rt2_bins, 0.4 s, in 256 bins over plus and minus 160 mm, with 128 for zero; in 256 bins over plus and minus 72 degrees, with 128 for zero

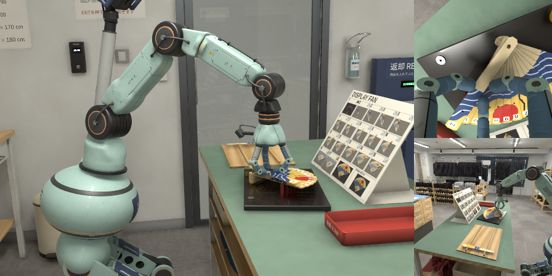R 439 -334 70, 0 0 -100, 89 46 0, 23, tips 0 -21 132, 16 10 131, -16 10 131. Base. Camera 110 -1499 452, 12 97 -22, 99 -13 -3

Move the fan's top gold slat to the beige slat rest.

0 128 128 133 128 128 128 220 128 128 128 128 128 128 128 128 128 128 128 128
